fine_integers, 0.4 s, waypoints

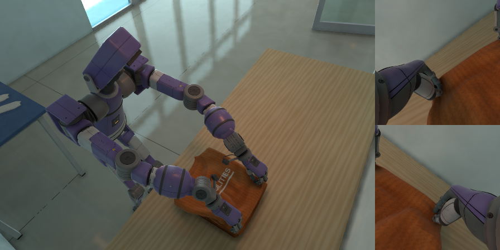R 767 -90 82, 10 0 -99, 99 2 10, 5, tips 15 37 125, 21 57 125, 4 56 126, -13 57 121. L 763 126 81, 10 0 -99, -99 -2 -10, 0, tips 15 -40 124, 21 -53 125, 4 -54 125, -13 -50 122. Base. Camera 948 -466 1134, -45 50 -74, 81 58 -10
76726,-9049,8195,21421,21948,1079,473,1452,3675,12460,2098,5687,12486,373,5611,12551,-1270,5715,12141,76291,12603,8136,-21853,21514,-1089,0,1491,-3991,12383,2089,-5342,12457,394,-5387,12458,-1273,-4985,12163,0,0,0

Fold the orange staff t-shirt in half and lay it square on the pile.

76870,-9048,7939,21424,21930,1100,233,1549,3966,12413,2101,5787,12506,381,5661,12643,-1271,5763,12141,76438,12618,8014,-21838,21496,-1094,0,1499,-3952,12453,2168,-5338,12486,383,-5405,12461,-1273,-4884,12162,-2,13,0
